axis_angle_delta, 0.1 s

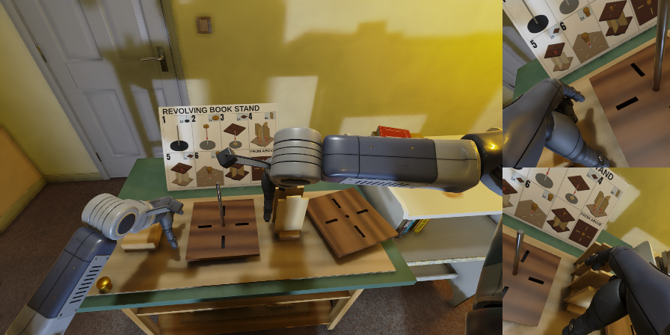R 475 -71 214, 2 8 -100, 99 -16 0, 96, tips 15 -11 123, 24 103 125, 7 103 125, -10 40 66, -21 39 59. L 506 175 76, 1 -21 -98, -100 -1 0, 65, tips 15 8 124, 15 -100 126, 7 -44 75, -10 -40 66, -21 -39 60. Base. Camera 118 -5 605, 76 -5 -64, -7 -100 0

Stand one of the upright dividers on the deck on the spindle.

right position: 1.6 -0.7 0.0; rotation: -0.89 0.09 0.44 2.3; gripper: 7.5; thumb: 0.0 1.4 0.1; index: 0.0 -1.2 0.0; middle: 0.0 -1.2 0.0; ring: 0.0 0.0 0.0; little: 0.0 0.0 0.0
left position: -1.5 -1.5 0.1; rotation: 0.49 -0.56 -0.67 3.7; gripper: 4.7; thumb: 0.0 -1.2 0.1; index: 0.0 0.9 0.0; middle: 0.0 0.0 0.0; ring: 0.0 0.0 0.0; little: 0.0 0.0 -0.1
base: 0.0 0.0 0.0
